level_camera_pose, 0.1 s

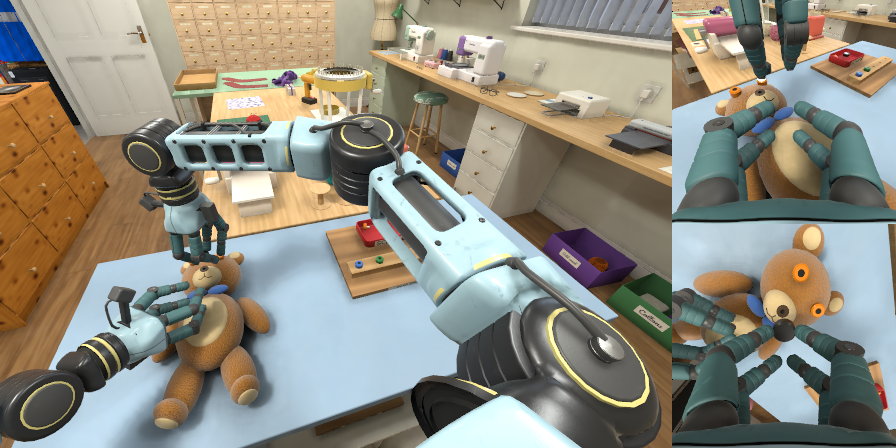R -249 397 389, 5 100 -1, 23 0 97, 20, tips 19 -18 131, 19 19 131, -19 11 129, -19 -10 129. L -265 435 310, 34 34 88, 93 0 -36, 19, tips 19 18 131, 19 -18 131, -19 -18 131, -19 18 131. Base. Head -44 39. Camera 554, 0 64 77, 100 0 0
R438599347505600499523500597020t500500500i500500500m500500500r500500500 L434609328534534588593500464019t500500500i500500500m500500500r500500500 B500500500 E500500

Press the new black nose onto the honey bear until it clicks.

R436603347505600499523500597005t500505498i500492497m500499500 L434609328534534588593500464020i500499500m500499500
